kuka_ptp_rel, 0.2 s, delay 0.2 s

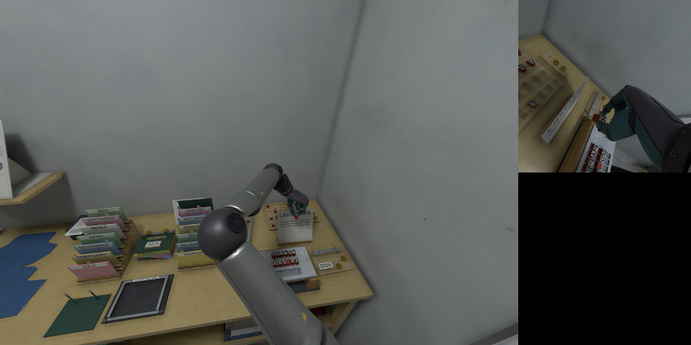R joints -45 55 -70 80 13 72 68, 562 -56 224, -17 -1 -98, 7 -100 0, 3, tips 15 34 124, 16 58 125, 7 46 63, -10 42 56, -22 42 51. Torso joints 658. Base. Camera 32 148 784, 84 -6 -54, -7 -100 0

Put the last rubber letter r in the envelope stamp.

PTP_REL {A1 -6.68, A2 -0.89, A3 -1.94, A4 9.05, A5 0.36, A6 -4.16, A7 1.47}
GRIP(0.1)
